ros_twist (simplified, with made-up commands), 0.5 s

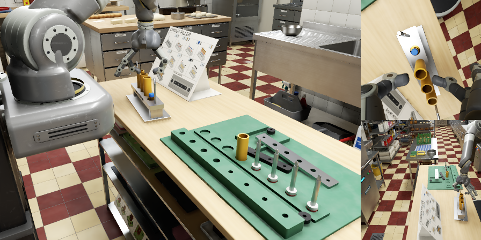R 475 455 1003, -1 2 -100, -85 52 2, 46, tips 0 -36 157, 30 113 166, 0 34 160, -30 115 165. Base. Camera -19 -650 1375, 46 78 -44, 86 -51 0

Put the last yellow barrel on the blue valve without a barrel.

twist: {linear: {x: 0.021, y: -0.161, z: 0.069}, angular: {x: 0.00, y: 0.00, z: -0.39}}
gripper: {position: 0.047}
thumb: {thumb_x: 0.000, thumb_y: 0.002, thumb_z: 0.001}
index: {index_x: 0.000, index_y: 0.012, index_z: -0.009}
middle: {middle_x: 0.000, middle_y: 0.000, middle_z: 0.000}
ring: {ring_x: 0.000, ring_y: 0.010, ring_z: -0.009}
cmd_vel: {linear: {x: 0.000, y: 0.000}, angular: {z: 0.000}}
